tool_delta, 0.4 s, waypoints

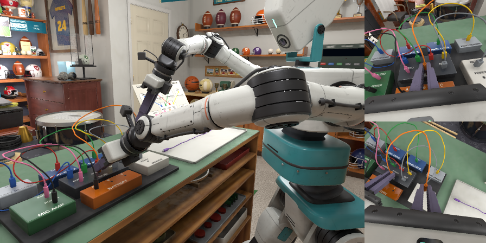R -142 190 823, -45 89 13, 28 0 96, 10. L -241 303 682, -66 58 48, 59 0 81, 10. Base. Camera 380, 0 23 97, 100 -1 0

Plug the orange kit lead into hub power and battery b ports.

R500500501500500500490 L490499508500500500491 B500500500
